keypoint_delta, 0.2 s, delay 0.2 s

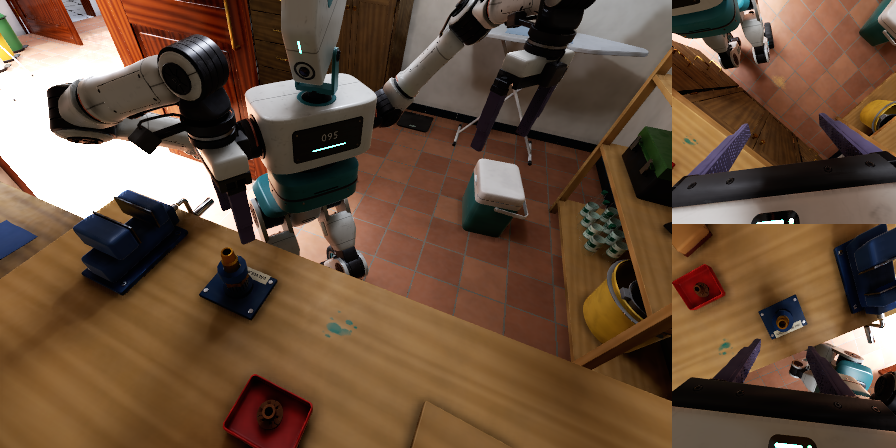R -163 409 389, 0 100 0, -55 0 83, 85. L 368 340 589, 0 100 0, 88 0 47, 128. Base. Camera 606, 3 73 68, 100 -4 0

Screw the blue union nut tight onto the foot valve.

R536493538501501500501500500 L500500500 B500500500
